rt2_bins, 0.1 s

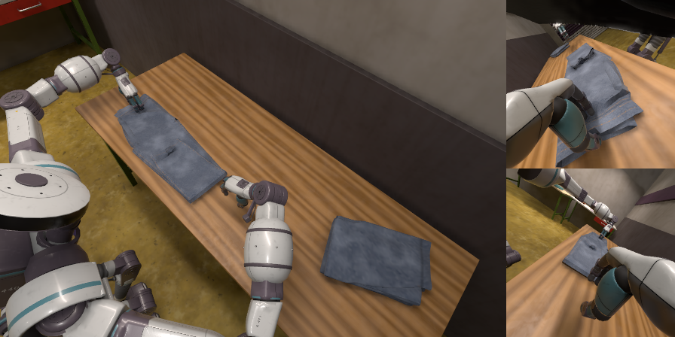R 664 -68 130, -4 18 -98, -23 96 18, 50, tips 21 23 153, 29 93 154, 6 93 154. L 511 737 23, 2 -5 -100, -23 97 -6, 44, tips 21 -20 154, 30 -85 155, 6 -85 155. Base. Camera 425 -530 1102, 32 46 -83, 85 -53 3

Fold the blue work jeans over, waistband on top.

0 128 128 128 128 128 128 149 128 128 128 128 128 128 128 128 128 128 127 128 128 128 128 185 128 127 128 128 129 128 128 129 128 128 128 128
